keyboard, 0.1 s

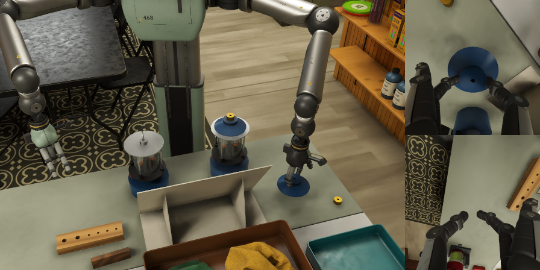R -534 942 1044, 0 100 0, 60 0 -80, 15, tips 0 -17 145, 23 96 135, 0 16 147, -23 103 129. L 304 1049 1045, 0 100 1, -59 1 -81, 45, tips 0 33 145, 23 -86 142, 0 -30 147, -23 -88 141. Base. Camera 1146, -1 63 78, 100 2 0

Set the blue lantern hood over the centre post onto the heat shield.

L> a12 r24 w5 e2 x15 ring 0 0 -1
